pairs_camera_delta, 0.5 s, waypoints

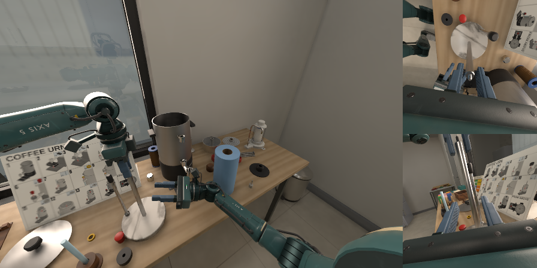R -163 210 491, -98 -9 -19, -12 -50 86, 44. L -235 115 426, 0 86 52, -39 -48 79, 25. Base. Camera 590, 0 -86 -50

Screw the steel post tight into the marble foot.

R: position x=+0 y=+0 z=+0 | L: position x=+0 y=+0 z=+0 rotation rx=+0.0 ry=-0.2 rz=-0.2 grip=-17 | base forward=+0 left=+0 turn_left=+0.0
